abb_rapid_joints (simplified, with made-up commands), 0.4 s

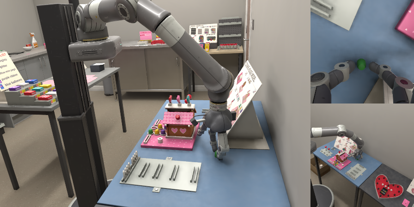R joints 54 80 26 65 -49 53 -136, 569 -407 27, -1 5 -100, -18 98 5, 28, tips 0 -27 176, 30 123 159, 0 24 178, -30 123 159. Torso joints 987. Base. Camera 410 -1261 546, -6 94 -34, 100 4 -9
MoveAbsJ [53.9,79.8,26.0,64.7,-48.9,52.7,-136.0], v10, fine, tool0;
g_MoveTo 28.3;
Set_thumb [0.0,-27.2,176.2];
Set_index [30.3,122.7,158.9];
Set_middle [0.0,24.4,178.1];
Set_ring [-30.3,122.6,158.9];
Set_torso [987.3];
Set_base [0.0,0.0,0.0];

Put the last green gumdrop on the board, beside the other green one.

g_MoveTo 1.7;
Set_thumb [0.0,-17.1,176.2];
Set_index [30.3,125.1,157.3];
Set_middle [0.0,15.8,178.1];
Set_ring [-30.3,125.2,156.4];
